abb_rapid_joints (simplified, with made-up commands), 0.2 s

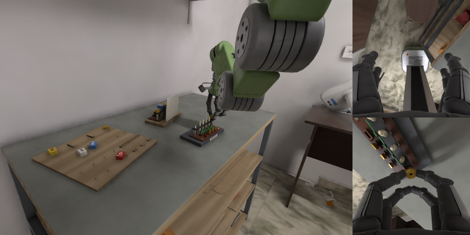R joints 83 18 17 76 123 140 103, 123 -679 74, -5 -3 -100, 47 -88 0, 14, tips 19 -15 146, 18 15 146, -18 5 142, -18 -5 142. L joints -17 -22 86 55 107 163 -146, 452 78 190, 0 0 -100, 0 -100 0, 126, tips 18 74 147, 18 -74 147, -18 -74 147, -18 74 147. Torso joints 804. Base. Camera 190 102 357, 13 -92 -37, -99 -16 6
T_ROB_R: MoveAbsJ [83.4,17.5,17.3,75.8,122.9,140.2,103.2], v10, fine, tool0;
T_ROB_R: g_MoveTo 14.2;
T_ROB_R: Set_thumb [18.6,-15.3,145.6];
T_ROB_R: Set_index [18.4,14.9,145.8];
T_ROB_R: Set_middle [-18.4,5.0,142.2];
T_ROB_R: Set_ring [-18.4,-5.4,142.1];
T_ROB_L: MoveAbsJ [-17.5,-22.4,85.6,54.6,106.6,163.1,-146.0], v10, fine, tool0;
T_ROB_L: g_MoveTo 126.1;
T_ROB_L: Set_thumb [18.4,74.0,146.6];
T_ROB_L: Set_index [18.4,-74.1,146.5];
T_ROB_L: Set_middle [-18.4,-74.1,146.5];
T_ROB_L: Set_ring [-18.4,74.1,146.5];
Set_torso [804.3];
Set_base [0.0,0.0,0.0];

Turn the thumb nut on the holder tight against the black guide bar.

T_ROB_R: MoveAbsJ [83.4,18.3,15.3,77.5,119.1,144.5,127.3], v40, fine, tool0;
T_ROB_R: g_MoveTo 0.0;
T_ROB_R: Set_thumb [18.6,1.7,138.6];
T_ROB_R: Set_index [18.4,-11.1,133.8];
T_ROB_R: Set_middle [-18.4,-10.0,135.2];
T_ROB_R: Set_ring [-18.4,9.6,135.1];
T_ROB_L: MoveAbsJ [-17.5,-22.3,85.5,54.6,106.6,163.1,-145.9], v10, fine, tool0;
Set_base [0.1,0.0,0.0];
